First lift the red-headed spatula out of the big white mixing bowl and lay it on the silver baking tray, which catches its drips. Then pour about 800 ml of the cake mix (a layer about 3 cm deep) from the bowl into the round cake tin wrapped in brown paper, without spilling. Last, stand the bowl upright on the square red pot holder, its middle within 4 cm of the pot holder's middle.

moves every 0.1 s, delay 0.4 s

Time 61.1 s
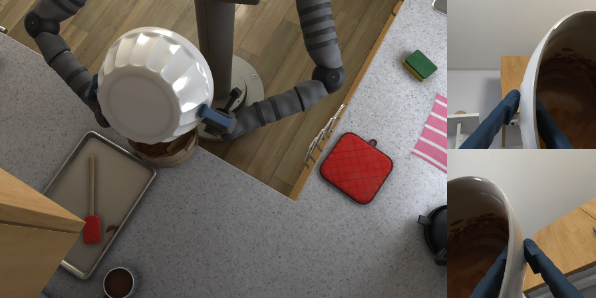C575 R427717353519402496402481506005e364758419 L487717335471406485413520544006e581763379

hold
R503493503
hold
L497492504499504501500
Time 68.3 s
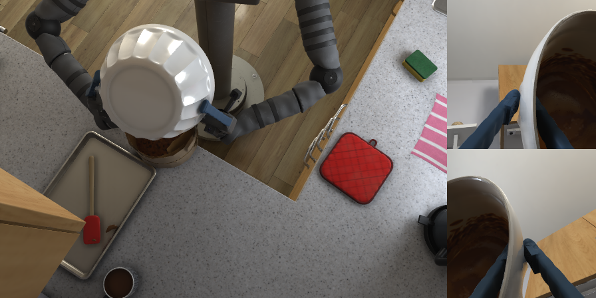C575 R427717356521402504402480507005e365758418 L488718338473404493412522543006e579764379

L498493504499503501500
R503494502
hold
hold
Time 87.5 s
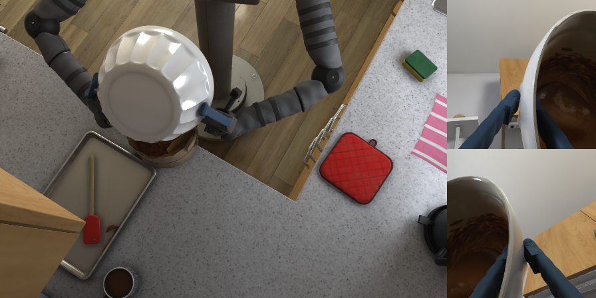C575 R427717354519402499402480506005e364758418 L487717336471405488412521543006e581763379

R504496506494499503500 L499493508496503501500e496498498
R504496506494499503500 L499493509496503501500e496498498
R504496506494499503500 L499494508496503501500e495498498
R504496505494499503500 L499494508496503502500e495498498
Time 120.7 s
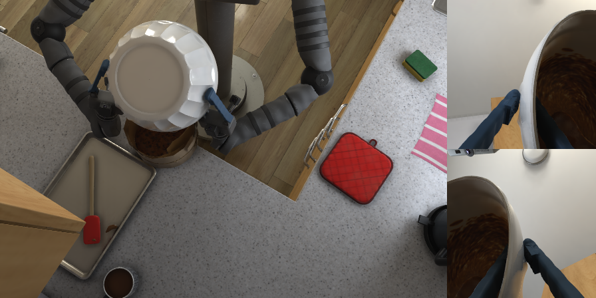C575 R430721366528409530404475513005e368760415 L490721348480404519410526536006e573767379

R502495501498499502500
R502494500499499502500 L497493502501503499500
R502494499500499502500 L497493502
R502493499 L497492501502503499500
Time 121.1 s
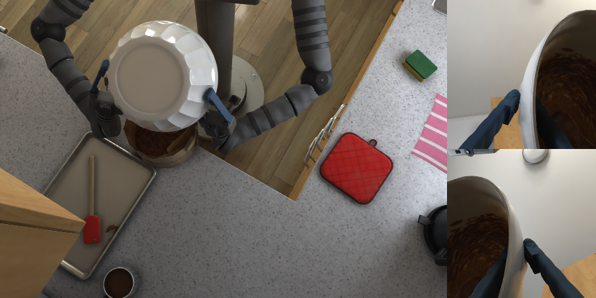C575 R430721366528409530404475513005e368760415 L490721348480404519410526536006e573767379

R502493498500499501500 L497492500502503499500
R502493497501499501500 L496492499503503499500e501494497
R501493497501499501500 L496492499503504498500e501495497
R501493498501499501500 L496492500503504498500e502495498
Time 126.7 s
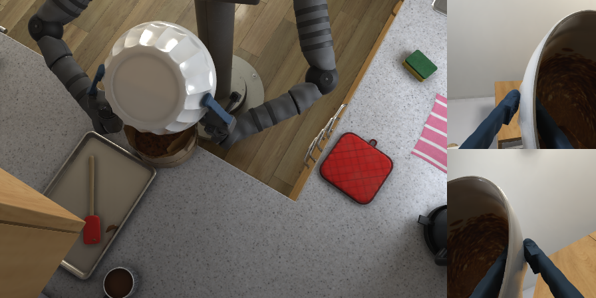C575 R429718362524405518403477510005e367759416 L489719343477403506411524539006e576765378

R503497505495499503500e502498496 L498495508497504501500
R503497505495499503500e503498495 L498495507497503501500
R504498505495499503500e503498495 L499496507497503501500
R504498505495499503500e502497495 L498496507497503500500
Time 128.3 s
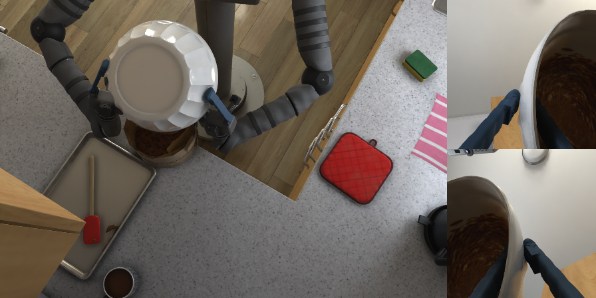C575 R430721366528409530404475513005e368760415 L490721348480404519410526536006e574767378

hold
hold
hold
hold
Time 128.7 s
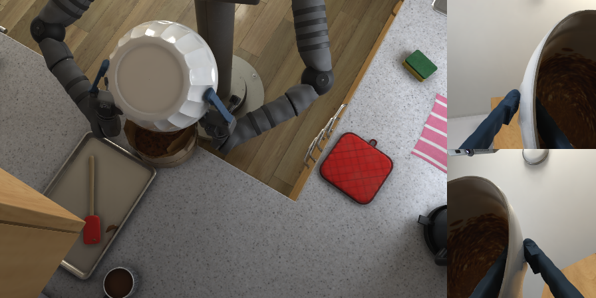C575 R430721366528409530404475513005e368760415 L490721348480404519410526536006e573767378

hold
hold
hold
hold
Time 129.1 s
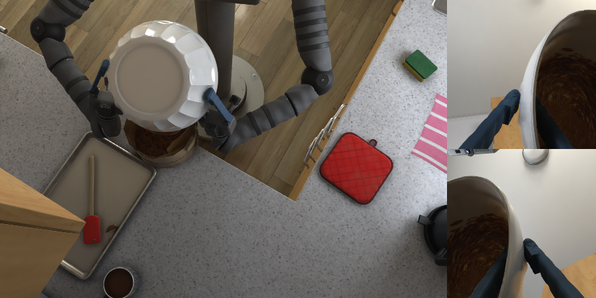C575 R430721366528409530404475513005e368760415 L490721348480404519410526536006e573767378

R503496501498499502500
hold
hold
hold
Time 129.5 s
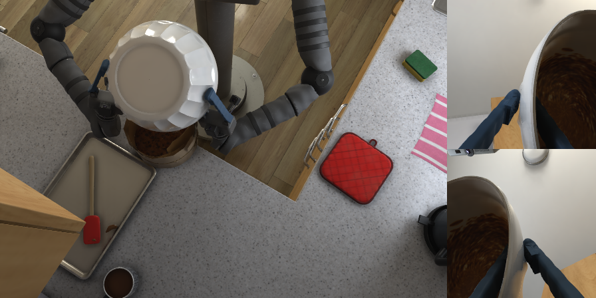C575 R430721366528409530404475513005e368760415 L490721348480404519410526536006e573767378

hold
hold
hold
hold
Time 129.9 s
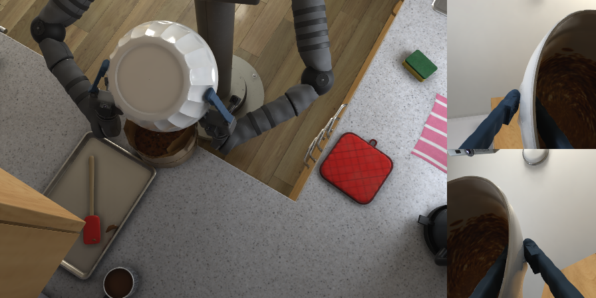C575 R430721366528409530404475513005e368760415 L490721348480404519410526536006e573767378

hold
hold
hold
hold
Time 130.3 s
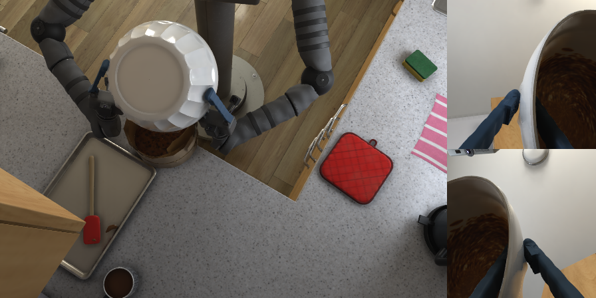C575 R430721366528409530404475513005e368760415 L490721348480404519410526536006e573767378

hold
hold
hold
hold
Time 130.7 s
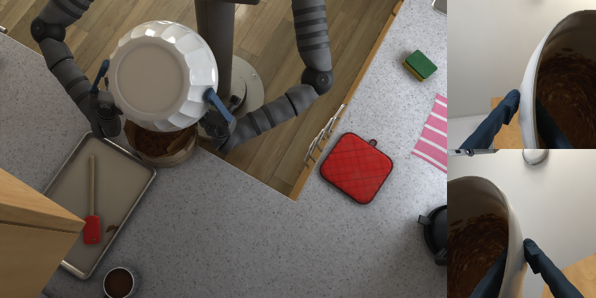C575 R430721366528409530404475513005e368760415 L490721348480404519410526536006e573767378

hold
hold
hold
hold
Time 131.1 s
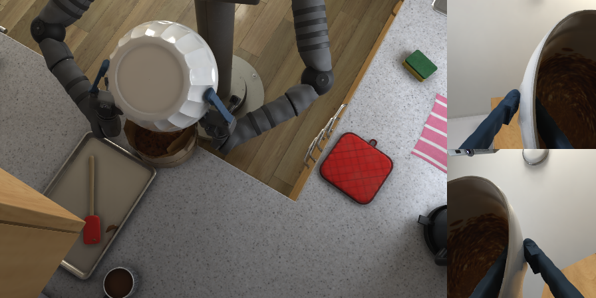C575 R430721366528409530404475513005e368760415 L490721348480404519410526536006e573767378

hold
hold
hold
hold
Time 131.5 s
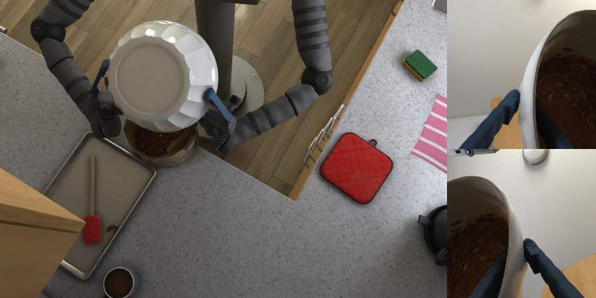C575 R430721366528409530404475513005e368760415 L490721348480404519410526536006e573767378

L497495504
hold
hold
hold
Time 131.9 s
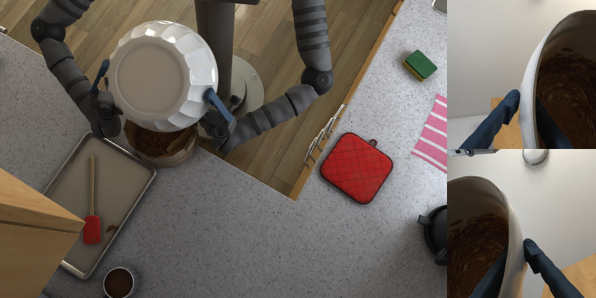C575 R430721366528409530404475513005e368760415 L490721348480404519410526536006e573767378

hold
hold
hold
hold
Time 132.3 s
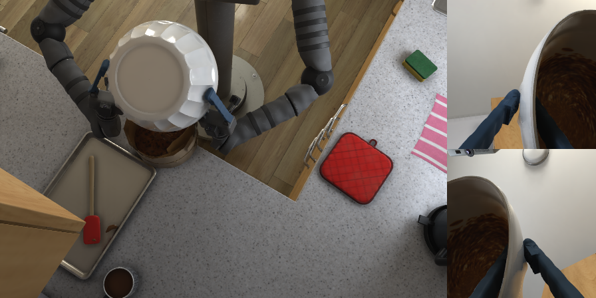C575 R430721366528409530404475513005e368760415 L490721348480404519410526536006e573767378

R502494499500499502500 L496493501502504499500
R501493496503499501500 L495492498504504498500
R499490490507499500500 L494490493508504497500
R498488485510499499500 L493488488512503496500
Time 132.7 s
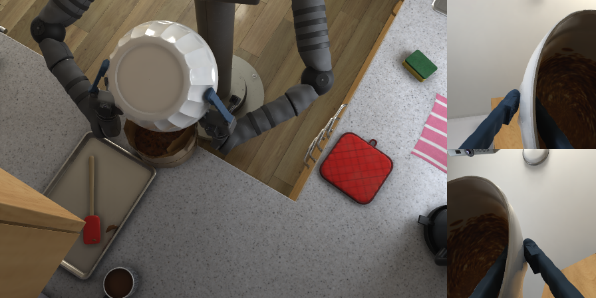C575 R430721366528409530404475513005e368760415 L490721348480404519410526536006e573767378

R497487480514499497500 L492486483516503495500
R496486477517499496500e494493503 L491485479519504494500
R495487475519499496500e493492504 L490487477521504494500
R495488474519499496500e492491505 L490489476521504494500
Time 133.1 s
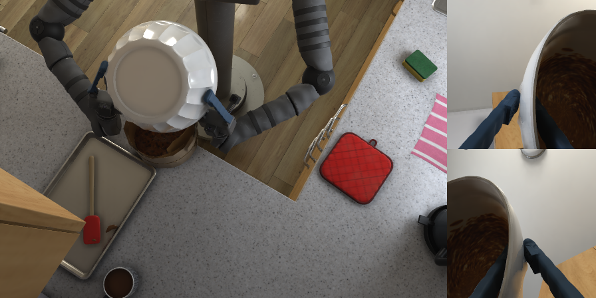C575 R430720364526407524404476512005e368760416 L490720346478403513411525538006e574766378

R494491473519498496500e493492505 L489491476521503495500
R494492473518498496500e493492504 L489492475521503495500e511489498
R494494473518498496500e493492504 L489494475521504495500e510489498
R494496473518498496500e493492505 L490496475521504495500e510488498
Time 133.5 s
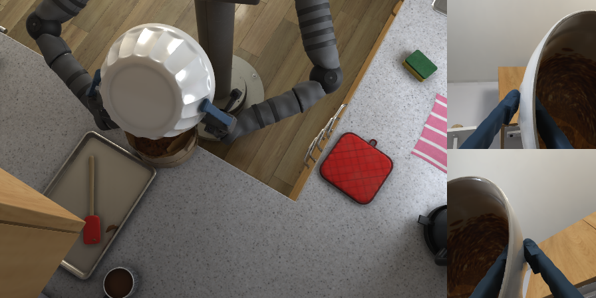C575 R427716356520402502402480507005e365758418 L488717337472404491412521543006e579764379

R495499473518498496500e494493505 L490499476521504496500e509490499
R495501474518498496500e494493504 L490501476520503496500e507490499
R495502475517498496500e494493504 L490501477520503496500e506490498
R495502476516498496500e495493503 L490501478519503497500e505490498
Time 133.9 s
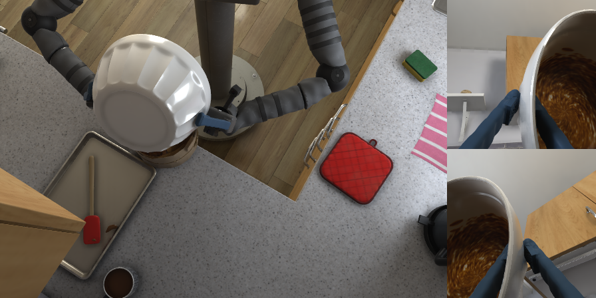C575 R424716346513403478401486503005e363756420 L485716328466412467413516547006e584761379

R496503478515498496500e495493503 L491502480518503497500e504490498
R496503480514498496500e496492502 L491503481517503498500e503490497
R497504480514498496500e496493501 L492503482516503498500e502490497
R497503481513498496500e497493501 L492502483515503498500e501489496
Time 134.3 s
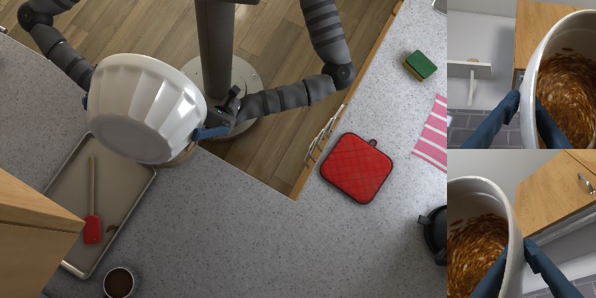C575 R422718337507411455400492500005e360755423 L482719319460425447414510550006e587758379

R497503481513498496500e497493501 L492502483515503498500e501489496
R497503482513498496500e497492501 L492502484515502498500e500488495
R497504482513498496500e497492501 L492502484515502499500e499487495
R497504482513498496500e497491500 L492502485516502499500e498486495
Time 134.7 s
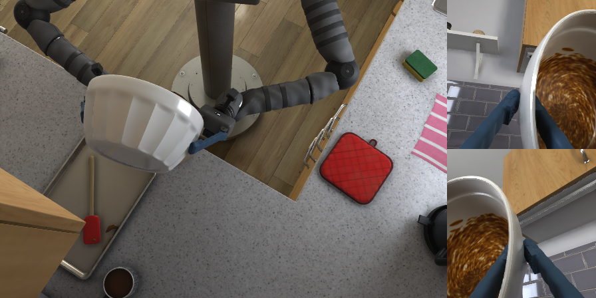C575 R420721329502422438400498499005e358753424 L480722311456440433415504552006e588755378

R497503483513498496500e497490500 L492501485515502499500e498484494
R497501484513498496500e497489500 L493501486516502499500e498483494
R498501485513499496500e497489500 L493500487515502499500e498481494
R498500486513498496500e497489500 L493499488515502499500e497480494
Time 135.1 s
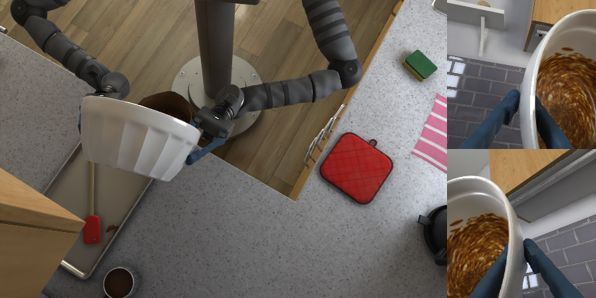C575 R418724322498435424400503499005e357750425 L478726305454456423415499552006e589751377

R499499488511498496500e498490499 L494498490514502499500e497480494
R499499490510498496500e498491499 L494497492512501500500e497481495
R500497493507499497500e499493499 L495496494509501501500
R501497495504499498500e499495499 L496495496507501502500
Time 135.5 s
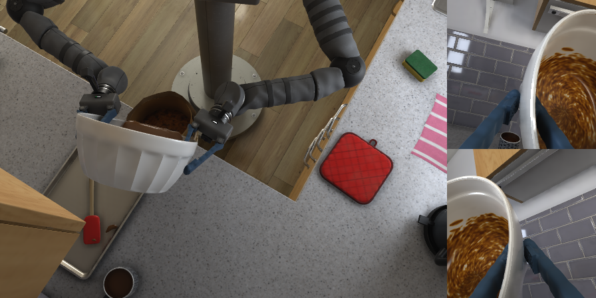C575 R416727316495450413400509500005e356747426 L477729299452473417415493552006e589745375

Re500497499
hold
R502494501498499499500 L497493502
hold
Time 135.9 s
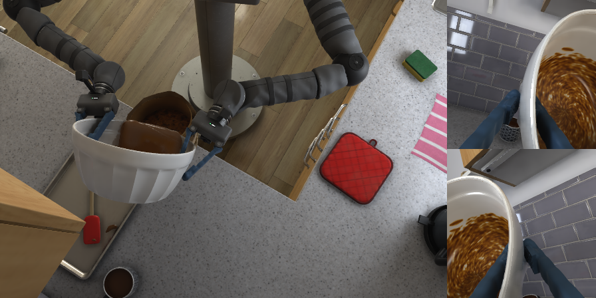C575 R415729313494463407401512502005e355744426 L476730296451487414414489550006e589739374

hold
hold
R503494501
hold
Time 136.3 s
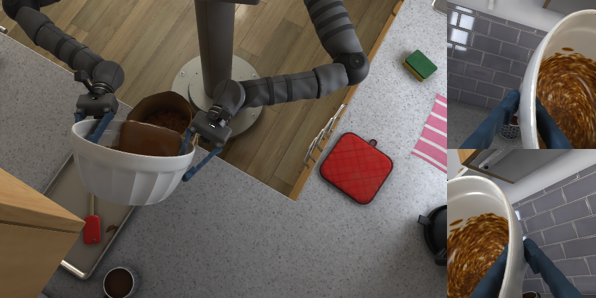C575 R415729312494465407401513502005e355743426 L476730295451489414414489550006e588737373

hold
hold
hold
hold
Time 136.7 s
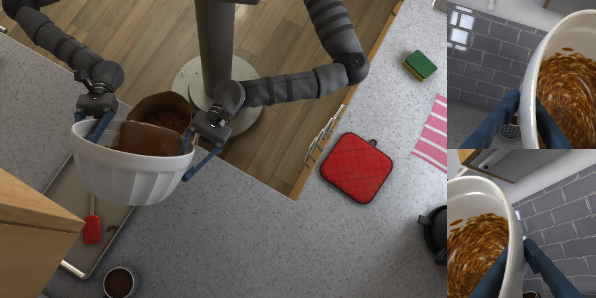C575 R415729312494465407401513502005e355743426 L476730295451489414414489550006e588737373

hold
hold
hold
hold
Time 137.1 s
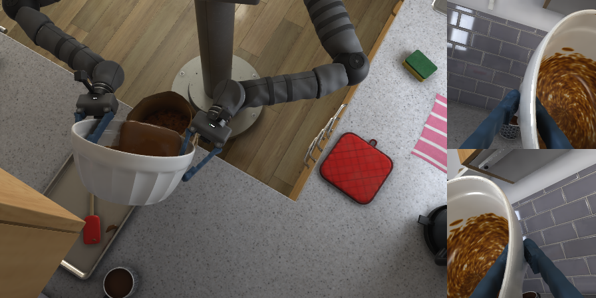C575 R415729312494465407401513502005e355743426 L476730295451489414414489550006e588737373

hold
hold
R502495500499499499500 L497493501502501503500
R502495499500499498500 L497494500503501502500
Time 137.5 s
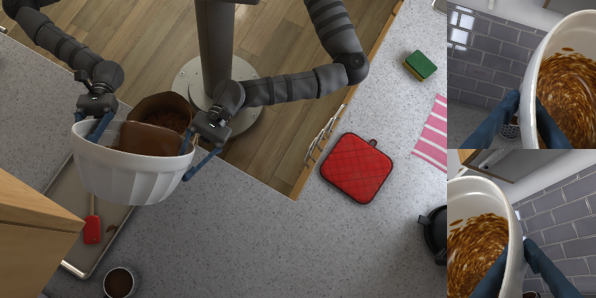C575 R415729312494465407401513502005e355743426 L476730295451489414414489550006e588737373

R501496497503499498500 L496495499505501502500
R501497496505499497500 L496495497507501501500
R500497495508499497500 L496496496510501501500
R500498494509499496500 L496496495512501500500
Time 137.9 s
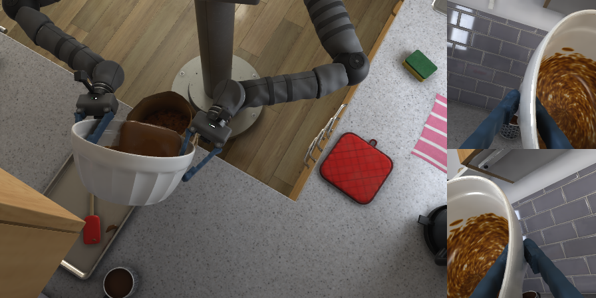C575 R415729312494465406401513502005e355743426 L476730295451490413414488550006e588737373

R501498494511499495500 L496497495514500500500
R500498494512499495500 L496497495514500499500
R500498494513499495500 L496497496515500499500
R501498495512499495500 L496497496515500499500
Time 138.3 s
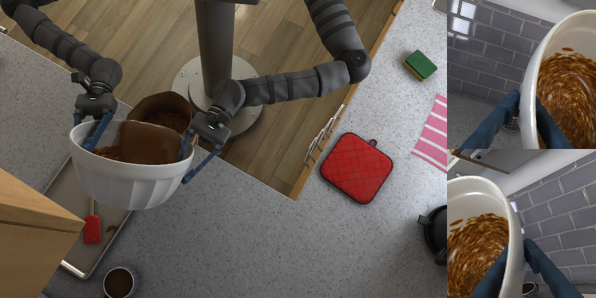C575 R414730310493475404401515503005e354741426 L475732293451499413414486549006e588733373

R501500496512499495500 L497498497515500499500
R502501496512499495500e501484495 L498499497515500499500
R506500497512499495500 L502499499515500499500
R512500498512499495500 L508499499515499499500
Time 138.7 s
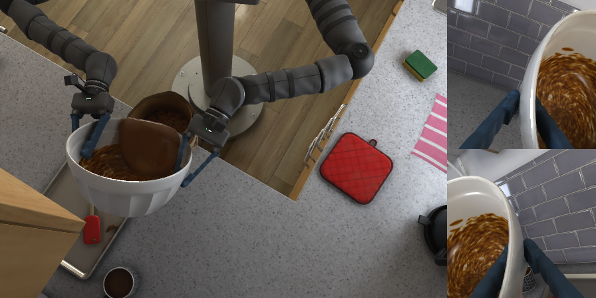C575 R414732308492492401402519506005e354737425 L474733291451517414413482546006e586724372

R523499499512499495500 L518498500514499500500
R533499499511499495500 L529498501514498500500
R546499499510498495500 L542497503513497500500
R556499499509497495500 L553497505512496500500
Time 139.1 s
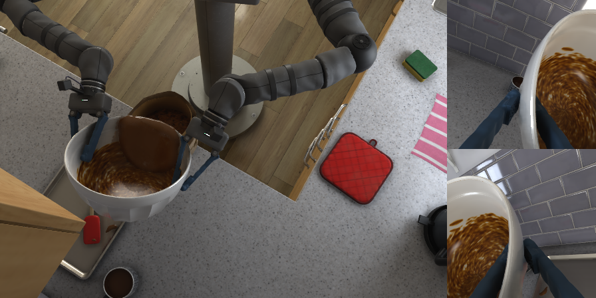C575 R414734306492510401403523510005e354732424 L475735290452534419412479543006e584714371

R565500499508496496500 L562498507511495501500
R570500500508495497500e538491458 L567500509510495501500e544494526
R572501501507494497500e540491460 L570501510510494501500e544496529
R572503502507494497500e542492462 L570501512509494501500e543498531
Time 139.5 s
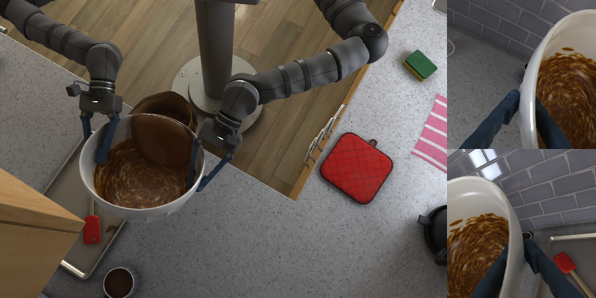C575 R425736306494526404404525513005e358728416 L486737290455549425410476538006e589707374

R572504502507494496500e544494465 L570502513509493501500e541500532
R573506502507493496500e546496467 L570503514509492501500e539502533
R573506502507493496500e547496470 L570503515508492501500e536503533
R573507502506493496500e547498473 L570503516508491501500e534505534
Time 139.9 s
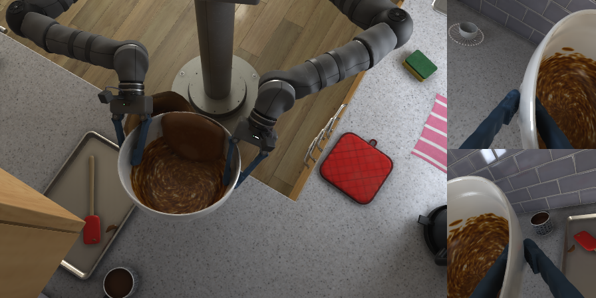C575 R447738305499537407404526511005e371725402 L509739293460558429408474530006e603705383

R573508503506493496500e548499476 L570504517508491500500e531506534
R573510503507492495500e549501478 L569504517508491499500e529506534
R573511504507492495500e549503481 L569504518508491499500e526506533
R573512505507492494500e549505484 L569505518508491499500e523507533
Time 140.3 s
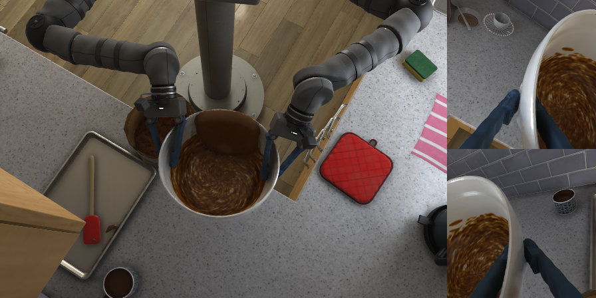C575 R471742305507546411404528507005e386724391 L533742298467566433406474521006e617706394

R573513506506492494500e550506486 L568505518507490499500e522508532
R573514506506492494500e550508489 L568506519507490499500e520509531
R572516505505492494500e550509491 L567507519506490498500e518510531
R572516505505492494500e551511494 L567507518505490498500e516511531
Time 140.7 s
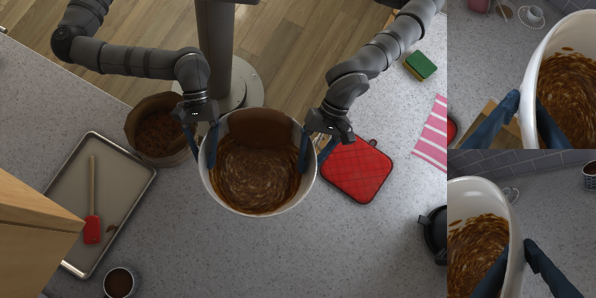C575 R495747305516554417405531502005e403724383 L558745303475573437403476511006e628708405

R572517505503492494500e552512496 L566509517504490498500e515513531
R571518504502492495500e553513499 L565511516502490499500e514514531
R570520504501493495500e553514502 L564514516501490500500e513515532
R569522505500493496500e553514505 L562517516500490500500
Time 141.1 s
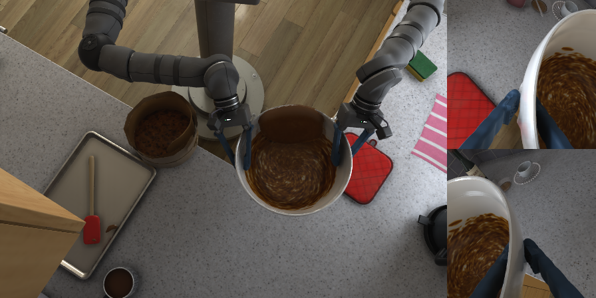C575 R519754306526559423407536496005e420726378 L581749310484579441402480500006e635712417

R566524505500493496500e553514508 L560520516500491500500
R562526506500494497500e552514510 L556524515500491501500
R555527506500494497500e547514512 L549526513500492501500
R547527506500496498500e542513513 L541527511500493502500
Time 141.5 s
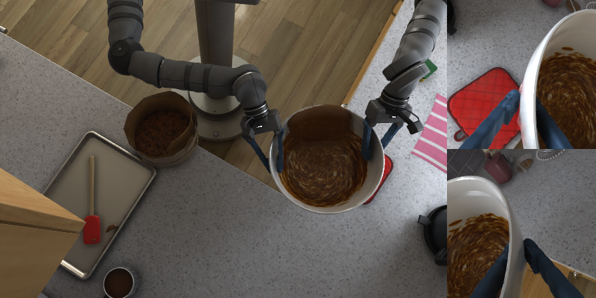C575 R542763306535560428409539489005e438731378 L604755315492581442402484491006e640717427

R536524505500497498500e533512512 L531524508499494502500
R526521505500498498500e525511510 L521520506
R516515505e515509507 L512514504
R509510504e508506504 L505509502
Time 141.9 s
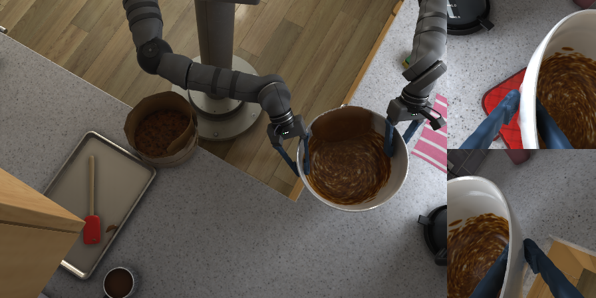C575 R562773307541559430410541482005e455736381 L623765320498582442402486484006e643722438

R505503504e504503502 L501503500
R503500503e502501501 L499500500
Re501501501
hold
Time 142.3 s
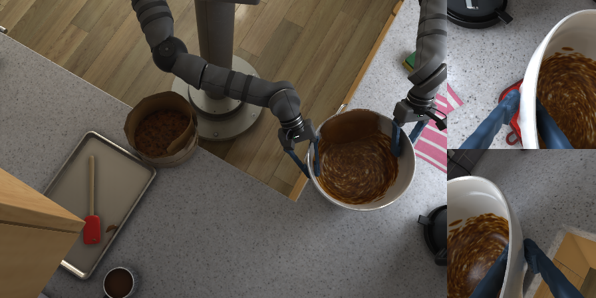C575 R570782307543559431411541480005e465740384 L631774322499581442403486482006e644724442

hold
hold
hold
hold
